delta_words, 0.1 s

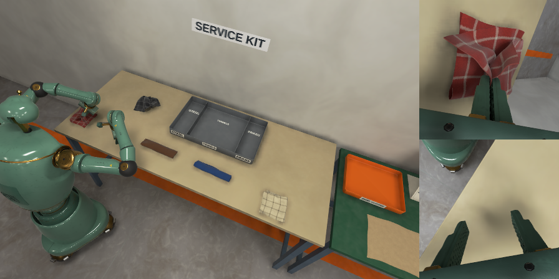R -493 1173 914, -25 97 9, -39 -18 90, 60. L -762 1219 1155, -52 83 20, -77 -56 30, 2. Base. Camera 1287, 5 78 62, 100 -7 0

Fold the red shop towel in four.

R right 0 tipaway 0 L right 7 down 15 near 3 tipaway 1 tipleft 2 close 2 B500500500
